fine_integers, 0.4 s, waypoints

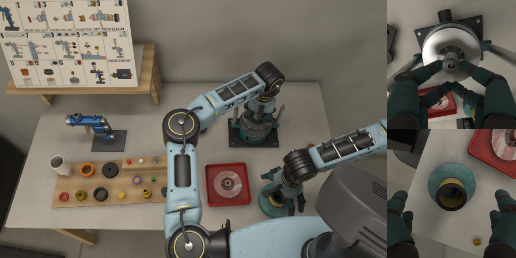R 280 -34 105, 0 0 -100, 87 50 0, 112, tips 18 -73 127, 19 72 128, -19 72 128, -19 -72 128. L 534 26 144, 0 0 -100, -20 -98 0, 20, tips 18 18 130, 19 -19 131, -19 -5 126, -19 6 126. Base. Camera -10 200 1032, 49 5 -87, 2 -100 -4
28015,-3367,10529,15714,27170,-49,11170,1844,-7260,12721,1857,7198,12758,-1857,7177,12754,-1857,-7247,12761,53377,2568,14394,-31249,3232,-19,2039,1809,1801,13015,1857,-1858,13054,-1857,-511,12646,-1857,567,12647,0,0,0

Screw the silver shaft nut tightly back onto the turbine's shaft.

28027,-3367,10524,15711,27167,-58,11170,1835,-7338,12680,1857,7263,12695,-1857,7184,12747,-1857,-7232,12771,54860,4114,14420,-24263,19983,26,576,1820,75,12330,1857,1000,11655,-1857,964,11771,-1857,-965,11718,3,-4,-3
